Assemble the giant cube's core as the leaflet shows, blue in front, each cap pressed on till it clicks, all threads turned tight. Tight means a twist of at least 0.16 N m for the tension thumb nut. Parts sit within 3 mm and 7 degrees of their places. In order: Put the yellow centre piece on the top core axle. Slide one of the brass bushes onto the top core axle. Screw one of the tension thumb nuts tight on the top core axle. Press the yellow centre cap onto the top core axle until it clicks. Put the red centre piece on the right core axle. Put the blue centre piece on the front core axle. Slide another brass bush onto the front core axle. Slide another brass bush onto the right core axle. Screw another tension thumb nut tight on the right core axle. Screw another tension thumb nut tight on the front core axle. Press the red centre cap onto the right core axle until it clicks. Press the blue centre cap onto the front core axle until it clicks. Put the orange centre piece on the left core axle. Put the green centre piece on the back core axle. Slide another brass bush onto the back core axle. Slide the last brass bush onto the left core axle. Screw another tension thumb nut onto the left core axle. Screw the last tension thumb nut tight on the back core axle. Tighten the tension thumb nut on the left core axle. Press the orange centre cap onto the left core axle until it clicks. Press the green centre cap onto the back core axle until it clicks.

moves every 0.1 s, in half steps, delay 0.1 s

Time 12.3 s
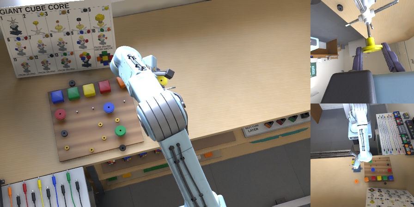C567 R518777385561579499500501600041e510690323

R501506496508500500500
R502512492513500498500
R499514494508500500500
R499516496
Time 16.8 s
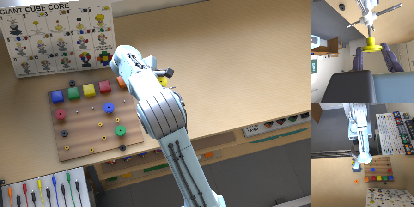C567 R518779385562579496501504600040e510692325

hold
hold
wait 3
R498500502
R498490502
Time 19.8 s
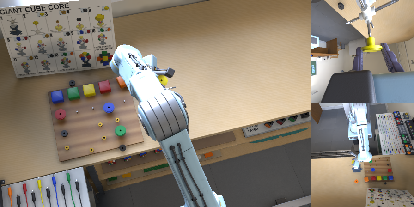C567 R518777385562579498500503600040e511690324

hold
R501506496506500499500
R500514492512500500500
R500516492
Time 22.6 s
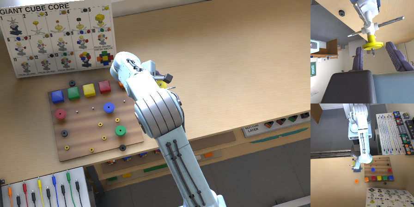C567 R517785384562579498500503600051e509694326

R466486497501502504500
R442506494500500508500
R421538488502500513500
R414564481501500515500
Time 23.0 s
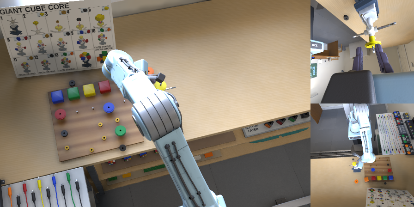C567 R508783383558581498500502600023e507693325

R420586474501500516500
R425598467501500516500
R433600466503500515500e460546506
R433602466503500515500
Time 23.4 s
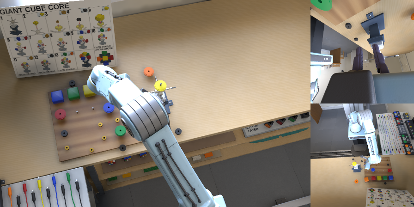C567 R491802377548588499500501600023e501701327

R441592470501500515500
R454576476502502513500
R467558483502502511500
R480536490500500508500
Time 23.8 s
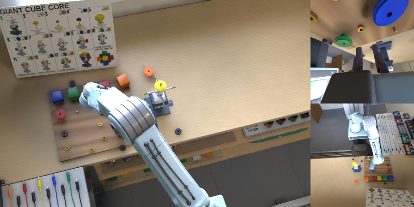C567 R479821371540592499501500600023e493712329

R494516499
R500504500
hold
hold
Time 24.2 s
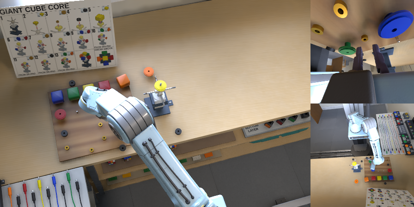C567 R478824370538593499501500600023e492715330

hold
R500514498
R499526496
R498530498
R500522502500500500477
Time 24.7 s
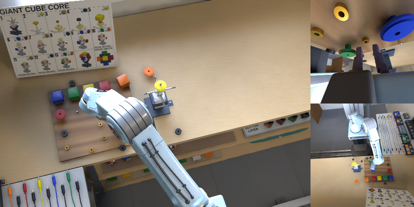C567 R478827370538593499501500600023e491716330

R502512502
R502504502
hold
hold
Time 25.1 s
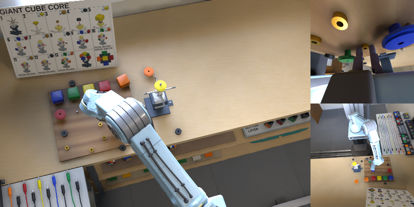C567 R478830370538593499501500600015e491719331

R500492500
R502480502
R507460505500496500500
R516446509500494500500
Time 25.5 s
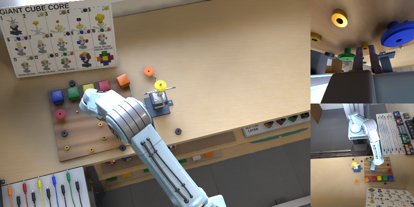C567 R478828370537593499501500600015e491717331

R529426516500492500500
R542410525500490500500
R549400528500488500500
R552400527500488500500
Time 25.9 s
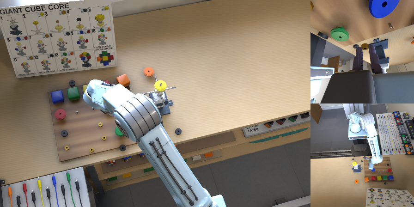C567 R485810375537593503493500600015e501701328

R553400529500488500500
R556402527498488500500
R563408531498488498500
R569420530500488498500
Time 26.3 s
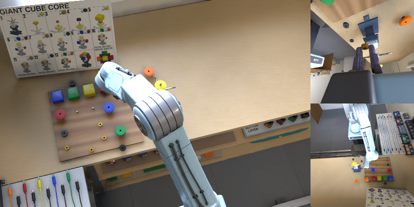C567 R495791380537593505485500599015e510691324

R572442527500490500500
R571462520500492500500
R552484515500492500500
R533494511500494500500
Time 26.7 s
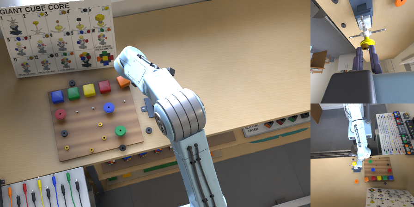C567 R511777386536593508477500597015e521683322

R513500505
hold
hold
hold
hold
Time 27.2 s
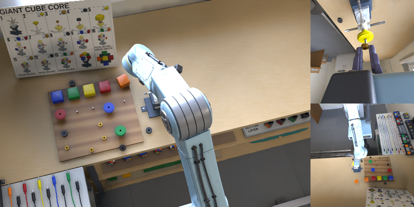C567 R515777387536593509475500597015e523682322

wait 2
R509502504
R517504507
R517506507
R509508504
R504508501
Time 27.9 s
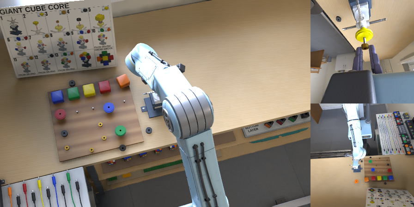C567 R518778389536593509475500597015e525682323

R502508500
R500510500
R500510500
hold
